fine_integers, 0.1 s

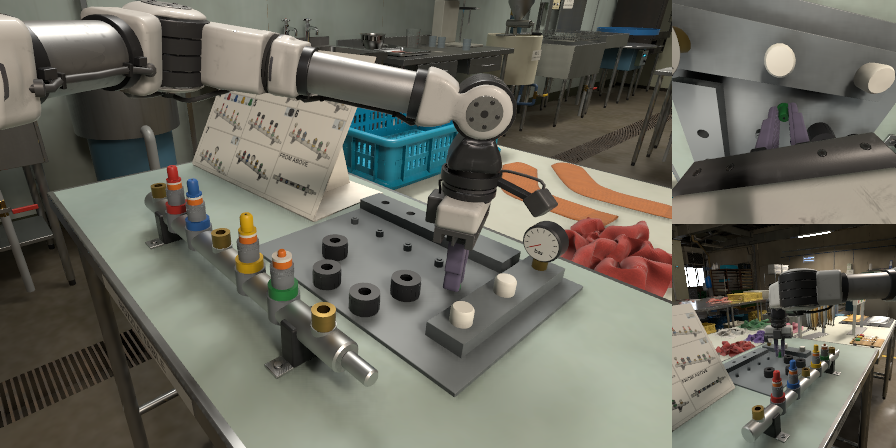R 754 -142 22, -1 1 -100, -98 -22 1, 14. Base. Camera 262 -335 351, 70 56 -45, 63 -78 1
75402,-14205,2244,24528,-19601,-201,1389,0,0,0

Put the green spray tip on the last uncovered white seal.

74057,-13569,4244,24530,-19597,-186,902,5,-2,0
